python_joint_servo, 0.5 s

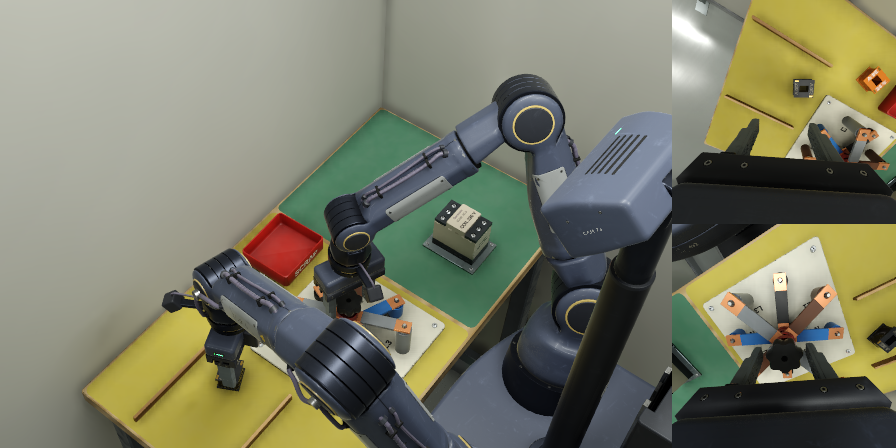R joints -26 35 12 103 -27 59 -105, 390 -2 113, 0 0 -100, 36 93 0, 61. L joints -14 20 -10 100 -19 63 38, 446 216 156, 0 0 -100, 40 -92 0, 70. Torso joints 508. Base. Camera -159 708 1458, 39 -48 -78, -78 -63 -1
right.servo_j([-0.458, 0.602, 0.210, 1.801, -0.475, 1.024, -1.825])
right.gripper.move(0.061)
left.servo_j([-0.253, 0.345, -0.169, 1.742, -0.326, 1.108, 0.658])
left.gripper.move(0.070)
torso.move(0.508)
base.move(0.000, 0.000, 0.000)

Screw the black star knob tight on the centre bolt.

right.servo_j([-0.345, 0.621, 0.363, 1.801, -0.565, 1.061, -2.411])
right.gripper.move(0.024)
